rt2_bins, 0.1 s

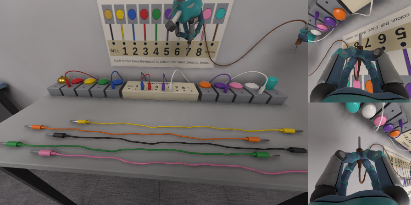R 593 -509 245, 51 32 -80, 6 91 41, 6, tips 0 -5 120, 6 0 120, 0 15 121, -15 0 121. L 621 -125 245, 49 -36 -79, 0 91 -42, 4, tips 0 3 119, 5 0 120, 0 -14 121, -14 0 121. Base. Head 0 35. Camera 165 0 278, 82 0 -57, 0 -100 0

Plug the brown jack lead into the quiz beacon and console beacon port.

0 129 125 122 133 125 125 255 128 128 128 128 128 128 128 128 128 128 128 128 130 120 119 123 125 131 255 128 128 128 128 128 128 128 128 128 128 128 128 128 128 128 128 128
